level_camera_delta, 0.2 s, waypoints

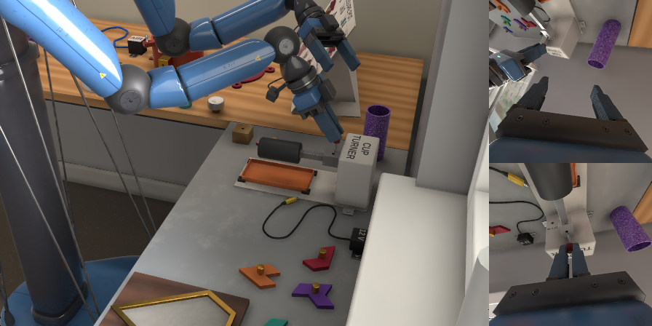R 192 672 1094, 53 83 -16, 31 -1 95, 12. L 222 595 1272, 43 47 -77, 77 26 58, 82. Base. Camera 820, 0 57 82, 100 0 0

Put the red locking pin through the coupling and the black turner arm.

R499501499500500500488 L499499500500500500500 B500500500
